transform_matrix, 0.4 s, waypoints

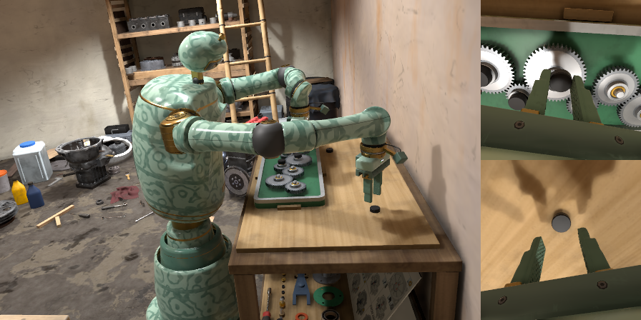R 644 -276 65, -1 0 -100, -57 -82 0, 44. L 452 39 99, 0 0 -100, -17 -99 0, 27. Base. Camera 470 -1356 617, -16 92 -36, 99 13 -11
right matrix: 0.822 -0.569 -0.011 0.644 -0.569 -0.822 0.002 -0.276 -0.010 0.005 -1.000 0.065; gripper: 0.044
left matrix: 0.985 -0.172 -0.001 0.452 -0.172 -0.985 0.003 0.039 -0.001 -0.003 -1.000 0.099; gripper: 0.027
base: 0.000 0.000 0.000

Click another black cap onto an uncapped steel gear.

right matrix: 0.827 -0.562 -0.008 0.650 -0.562 -0.827 -0.005 -0.281 -0.004 0.009 -1.000 0.064
left matrix: 0.981 -0.196 0.005 0.434 -0.196 -0.981 0.003 -0.035 0.004 -0.004 -1.000 0.099; gripper: 0.000
